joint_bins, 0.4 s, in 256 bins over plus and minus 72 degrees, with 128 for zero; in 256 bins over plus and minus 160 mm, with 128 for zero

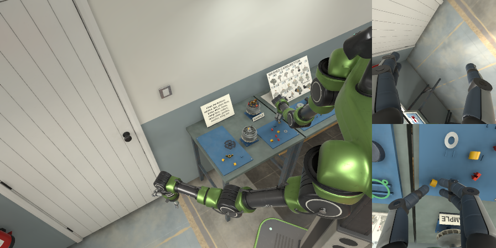R joints 65 23 50 -39 -52 -109, 264 -731 877, 0 0 -100, 43 90 0, 19, tips 0 -18 146, 12 17 147, -12 17 146. L joints 0 38 50 0 -99 0, 727 220 1019, 48 0 -88, -88 0 -48, 126, tips 0 75 145, 12 -74 147, -12 -74 147. Torso joints 833. Base. Camera 211 614 2184, 40 -58 -71, -89 -43 -15

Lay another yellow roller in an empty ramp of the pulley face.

128 136 108 120 133 145 39 128 128 128 128 128 128 128 128 128 128 128 128 128 128 128 255 128 128 128 128 128 128 128 128 128 128 128 128 128
